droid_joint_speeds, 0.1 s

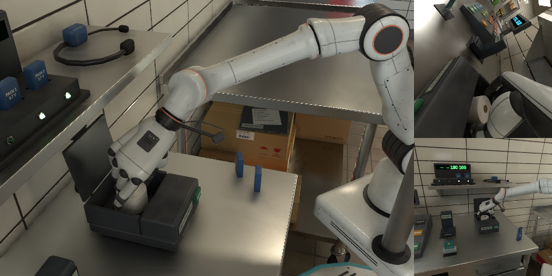R joints -67 22 89 23 37 -93, 291 682 980, 36 21 -91, -50 86 0, 50, tips 21 18 177, 21 117 178, 9 63 92, -14 60 81, -32 59 73. Torso joints 437. Camera -429 867 1615, 73 -39 -55, -47 -88 0

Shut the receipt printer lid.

[0.00, 0.00, 0.00, 0.00, 0.00, 0.00, 0.64, 0.000, 0.000, 0.000, 0.000, -0.009, 0.000, 0.000, 0.012, 0.029, 0.000, 0.000, 0.000, -0.002, 0.004, -0.019, 0.000]
